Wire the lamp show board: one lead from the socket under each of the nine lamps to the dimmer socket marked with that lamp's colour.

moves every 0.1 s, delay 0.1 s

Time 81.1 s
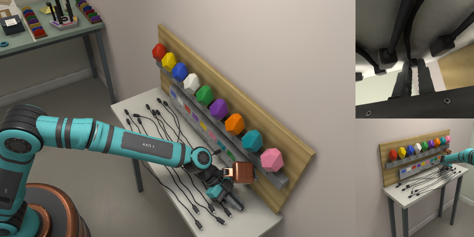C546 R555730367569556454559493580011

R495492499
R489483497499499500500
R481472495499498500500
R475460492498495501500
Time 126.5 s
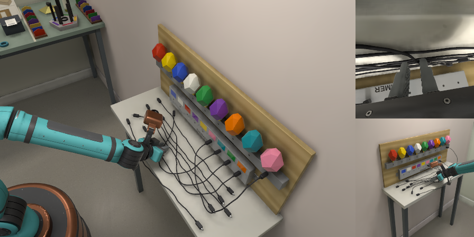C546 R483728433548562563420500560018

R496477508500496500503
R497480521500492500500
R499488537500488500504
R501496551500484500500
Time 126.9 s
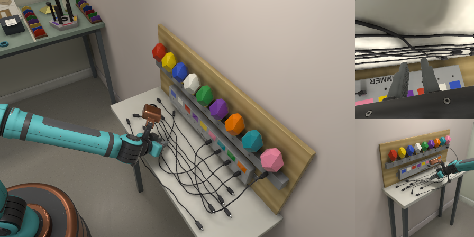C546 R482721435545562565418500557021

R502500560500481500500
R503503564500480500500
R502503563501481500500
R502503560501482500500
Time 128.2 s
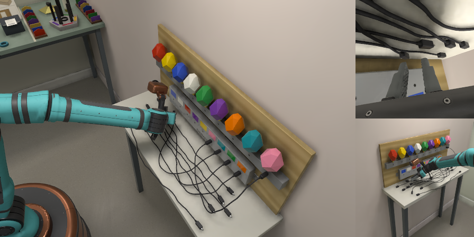C546 R484723475514562577402500518023

R501500501500501500500
R504502505500503500500
R509505511500506500500
R515510518500510500500
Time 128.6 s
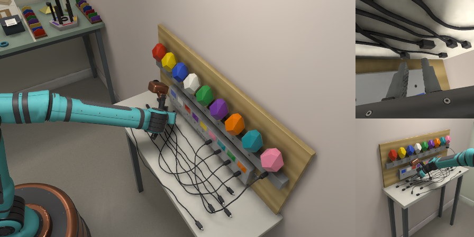C546 R484723477515562577402500520023

R518512520500512500500
R517514519500511500500
R512512513500509499500
R506509507
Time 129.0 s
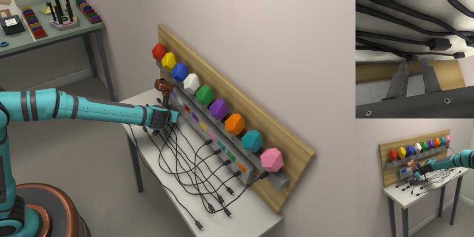C546 R490728483525562574405500532023

R502506503
hold
hold
R500501500500500500500
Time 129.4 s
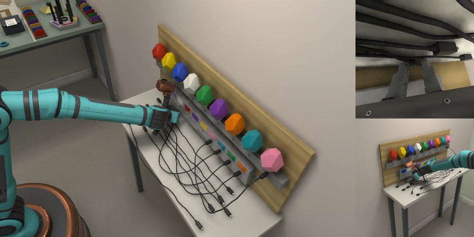C546 R491730485528562574406500535023

R500501500500500500477
hold
hold
hold
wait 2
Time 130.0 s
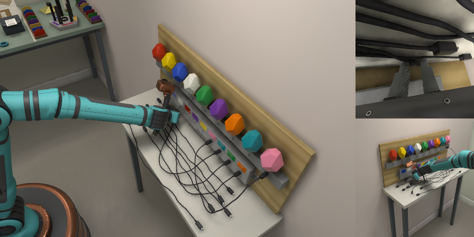C546 R491730485527562574406500535012

R499499498
R497496497
R491491491
R482483484
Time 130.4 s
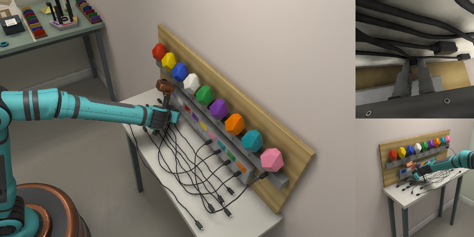C546 R491729484527562574406500535011

R478473477
R480464474500501500500
R490459471500503500500
R503456467500505500500
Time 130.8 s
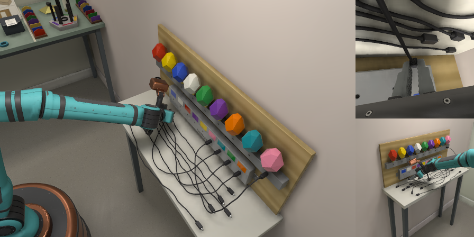C546 R485720477528562574407500536011

R516458460500508500500
R525466453500510500500
R531474446500512500500
R534480443500513500500
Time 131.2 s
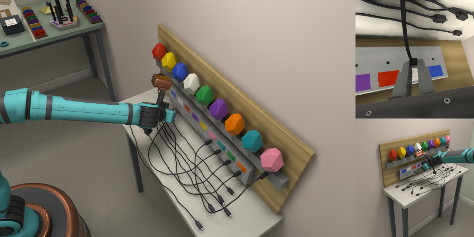C546 R491707463535562571410500544011

R535483442500513500500
R535484442500512499500
R535484442499512499500
R536483442499512499500
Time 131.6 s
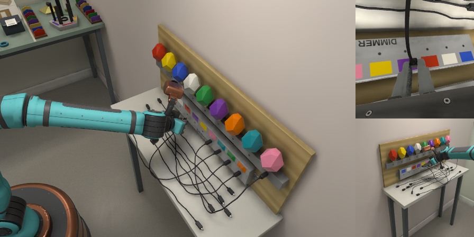C546 R503701443545562565418499557011

R537482443500512500500
R537481444500512500500
R538481445500512500500
R538480445499512499500
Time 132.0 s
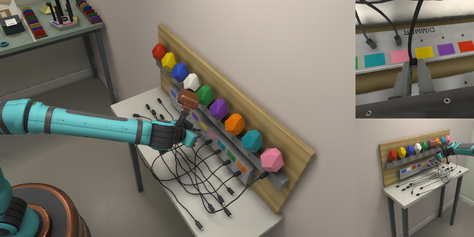C546 R517696423553562558427499568011

R539479446499512499500
R539479447499511499500
R540480448500510499500
R540480448500510499500
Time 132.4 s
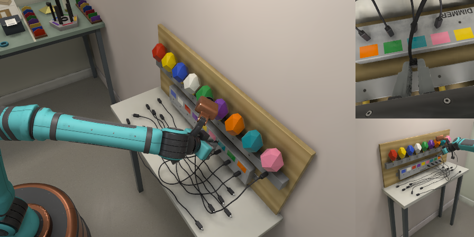C546 R531689405560562550436500577011

R539483451500508499500
R537486458500506499500
R531490470500504500500
R523494483
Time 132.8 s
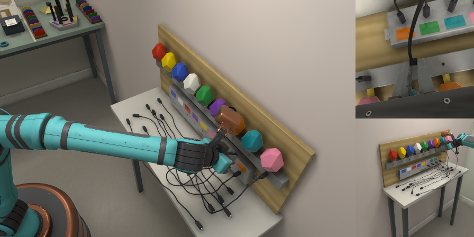C546 R543684390565562545443500582011

R513496494
R505498499
R501498501
hold
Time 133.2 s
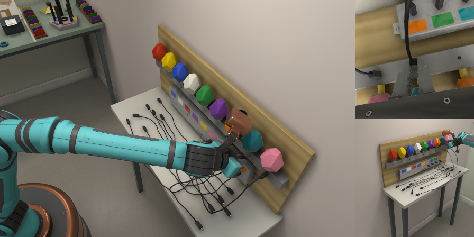C546 R550683385565562544445499583011

hold
hold
hold
hold
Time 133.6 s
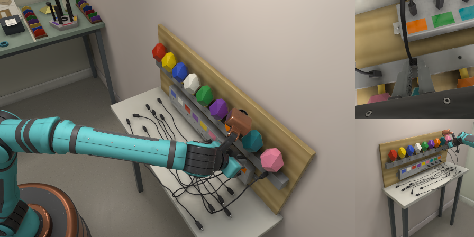C546 R550683385565562544445500583011

R498498502
hold
hold
hold
